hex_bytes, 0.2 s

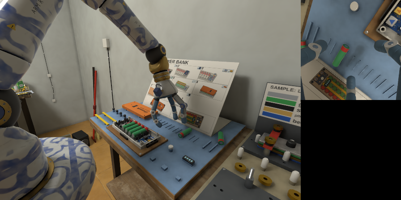R 81 250 483, 24 93 -28, -61 37 70, 86, tips 0 -51 146, 44 26 146, -44 26 146. Base. Camera 1184, 0 33 94, 100 1 0

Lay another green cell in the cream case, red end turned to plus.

6B76A88A7800800800646800800800800800800800800800800800800
